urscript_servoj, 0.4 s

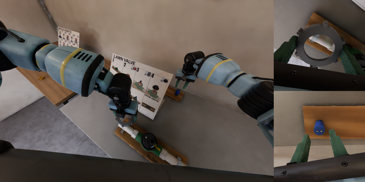R joints 105 25 -85 51 -97 86 -137, 657 -258 100, 0 -1 -100, 30 95 -1, 40. L joints 135 22 -119 121 -83 63 81, 383 79 134, 1 0 -100, -19 -98 0, 87. Torso joints 427. Base. Head 5 48. Camera 182 7 554, 67 6 -74, 9 -100 0
servoj([1.8412, 0.4310, -1.4819, 0.8858, -1.6984, 1.5045, -2.3854]) # right
rq_move(162) # right
servoj([2.3572, 0.3918, -2.0739, 2.1070, -1.4557, 1.1016, 1.4167]) # left
rq_move(54) # left
set_torso([0.427])
set_base([0.000, 0.000, 0.0000])
set_head([0.0860, 0.8392])

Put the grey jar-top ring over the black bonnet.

servoj([1.8444, 0.4327, -1.4814, 0.8909, -1.6986, 1.5062, -2.3823]) # right
servoj([2.3606, 0.1200, -1.9991, 2.0706, -1.4168, 1.0707, 2.0653]) # left
rq_move(77) # left
set_torso([0.426])
set_base([0.000, 0.000, -0.0004])
set_head([0.0882, 0.8406])
